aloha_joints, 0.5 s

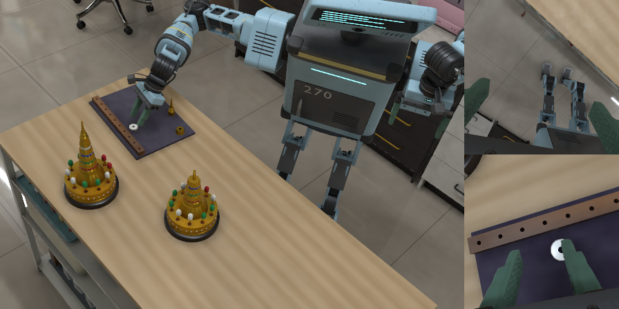R joints -47 59 59 124 -127 66 49, 306 -606 75, 41 -29 -87, -60 -80 -1, 43. L joints 8 143 43 108 144 -89 45, 364 234 427, 0 0 -100, 0 -100 0, 110. Torso joints 453. Base. Camera 1525 57 1356, -67 -17 -72, -34 94 9
[0.137, 2.491, 0.751, 1.882, 2.515, -1.557, 0.780, 1.00, -0.817, 1.023, 1.036, 2.166, -2.223, 1.143, 0.851, 0.39, 0.453, 0.000, 0.000, 0.000]

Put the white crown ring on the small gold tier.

[0.137, 2.491, 0.751, 1.882, 2.515, -1.558, 0.780, 1.00, -0.811, 1.006, 1.025, 2.104, -2.228, 1.116, 0.820, 0.39, 0.453, 0.000, 0.000, 0.000]
